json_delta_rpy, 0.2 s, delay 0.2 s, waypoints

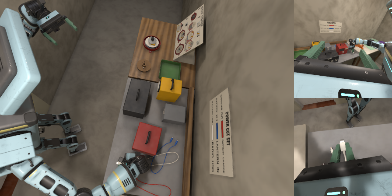R 412 -457 854, -51 26 -82, 45 89 0, 17. L 404 184 1291, 40 -91 -8, -92 -40 -6, 110. Base. Camera 459 -467 1912, 26 30 -92, 90 -43 11

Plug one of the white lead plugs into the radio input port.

{"right": {"position": {"x": 4.5, "y": 14.8, "z": 6.0}, "rotation": {"roll": 0.3, "pitch": -0.1, "yaw": -18.2}, "grip": 0.00}, "left": {"position": {"x": 0.1, "y": 0.4, "z": 0.1}, "rotation": {"roll": 0.0, "pitch": 0.1, "yaw": 0.1}}, "base": {"forward": 0.0, "left": 0.2, "turn_left": 0.0}}
